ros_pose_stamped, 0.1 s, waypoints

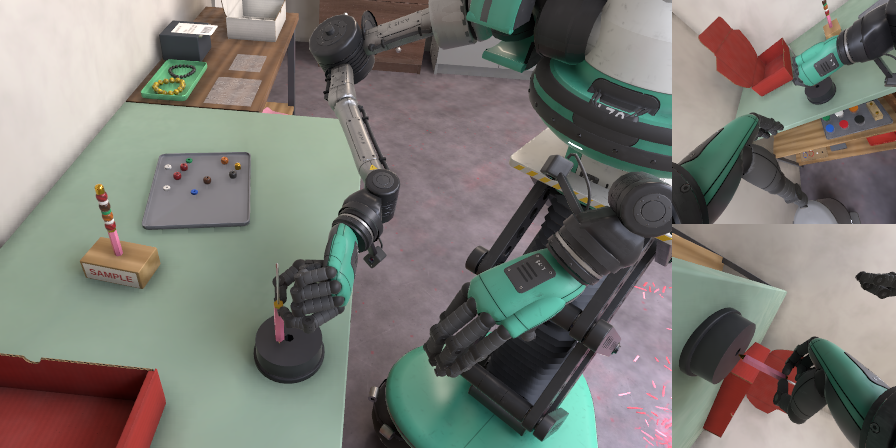R 566 -165 112, 89 -40 -22, 40 92 -4, 0, tips 18 36 106, 18 57 108, 6 45 63, -10 43 56, -22 42 51. L 437 52 147, 1 -1 -100, -86 51 -1, 96, tips 15 12 123, 21 -106 124, 4 -106 125, -13 -107 122, -28 -104 102. Camera 829 191 617, -55 -54 -64, -72 69 5
right_pose: {position: {x: 0.5660, y: -0.1651, z: 0.1119}, orientation: {x: 0.147, y: 0.766, z: -0.143, w: 0.610}}
right_gripper: {position: 0.0003}
right_thumb: {thumb_x: 0.0182, thumb_y: 0.0358, thumb_z: 0.1059}
right_index: {index_x: 0.0184, index_y: 0.0570, index_z: 0.1080}
right_middle: {middle_x: 0.0063, middle_y: 0.0452, middle_z: 0.0631}
right_ring: {ring_x: -0.0100, ring_y: 0.0432, ring_z: 0.0555}
right_little: {little_x: -0.0220, little_y: 0.0420, little_z: 0.0506}
left_pose: {position: {x: 0.4373, y: 0.0520, z: 0.1465}, orientation: {x: -0.497, y: 0.868, z: -0.005, w: 0.001}}
left_gripper: {position: 0.0960}
left_thumb: {thumb_x: 0.0151, thumb_y: 0.0120, thumb_z: 0.1231}
left_index: {index_x: 0.0211, index_y: -0.1057, index_z: 0.1242}
left_middle: {middle_x: 0.0040, middle_y: -0.1062, middle_z: 0.1253}
left_ring: {ring_x: -0.0125, ring_y: -0.1069, ring_z: 0.1215}
left_little: {little_x: -0.0281, little_y: -0.1044, little_z: 0.1022}

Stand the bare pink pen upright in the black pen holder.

right_pose: {position: {x: 0.5559, y: -0.1555, z: 0.1159}, orientation: {x: 0.098, y: 0.755, z: -0.183, w: 0.622}}
right_gripper: {position: 0.0006}
right_thumb: {thumb_x: 0.0181, thumb_y: 0.0400, thumb_z: 0.1032}
right_index: {index_x: 0.0188, index_y: 0.0517, index_z: 0.1052}
right_middle: {middle_x: 0.0063, middle_y: 0.0444, middle_z: 0.0630}
right_ring: {ring_x: -0.0101, ring_y: 0.0435, ring_z: 0.0554}
right_little: {little_x: -0.0212, little_y: 0.0410, little_z: 0.0514}
left_pose: {position: {x: 0.4381, y: 0.0517, z: 0.1474}, orientation: {x: -0.502, y: 0.865, z: -0.001, w: 0.000}}
